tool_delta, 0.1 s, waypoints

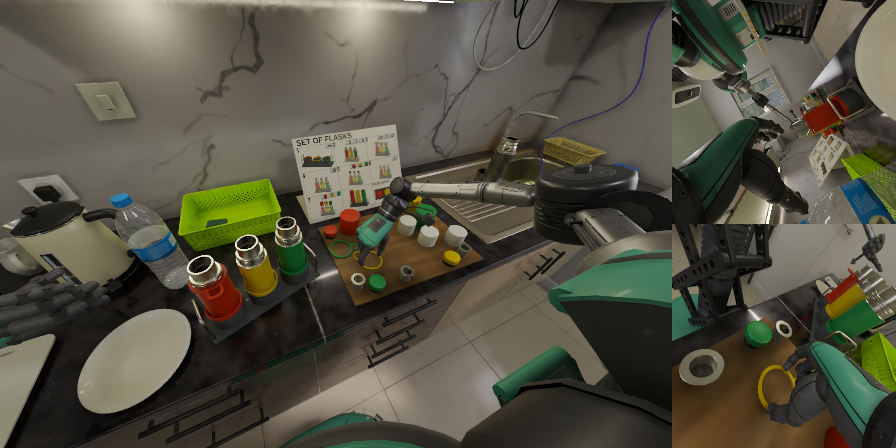R 113 525 433, 1 100 1, -80 1 -60, 36, tips 14 12 124, 15 81 123, 6 44 64, -10 41 57, -22 41 52. L -415 321 201, 38 20 90, -92 1 38, 96, tips 15 12 123, 22 -105 124, 4 -106 125, -13 -107 121, -28 -105 102. Base. Head -23 40. Camera 551, 1 67 74, 100 -1 0

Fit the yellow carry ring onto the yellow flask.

R507498502500500536485t501504500i501495499m500500499r499502498l500500500 L500501500500500500500t500501500i500499500m500500500r500501500l500500500 B500500500 E499499
